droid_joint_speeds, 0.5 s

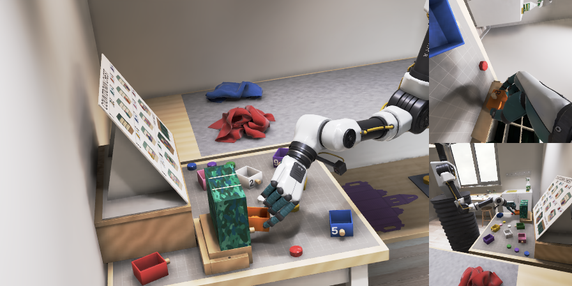R joints 8 13 97 16 -48 -62, 549 -330 65, 51 -48 -71, 68 73 0, 29, tips 16 16 124, 15 75 125, 6 45 63, -10 43 56, -22 41 51. Torso joints 399. Base. Camera 1385 524 772, -59 -71 -40, -73 67 -11

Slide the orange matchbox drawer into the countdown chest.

[0.13, 0.22, -0.05, 0.49, -0.24, -0.14, 0.86, 0.000, 0.000, 0.000, 0.000, 0.000, 0.000, 0.000, 0.000, 0.000, 0.000, 0.000, 0.000, 0.000, 0.000, 0.000, 0.000, 0.000, 0.000, 0.000]
